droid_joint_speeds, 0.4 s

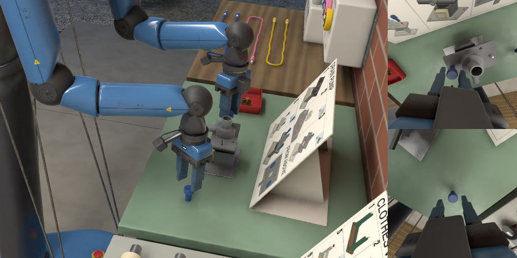R joints -17 5 87 0 -92 -40, 451 -105 903, 0 0 -100, 83 -55 0, 44. L joints -10 10 94 0 -103 -16, 489 144 972, 0 -1 -100, -43 -90 0, 33. Torso joints 845. Base. Camera 684 -1128 1717, -19 82 -53, 96 27 8

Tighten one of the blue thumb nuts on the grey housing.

[0.00, 0.00, 0.00, 0.00, 0.00, 0.00, 0.53, -0.01, 0.00, 0.00, -0.01, 0.00, 2.24, 0.64, 0.000, 0.000, 0.000, 0.000]
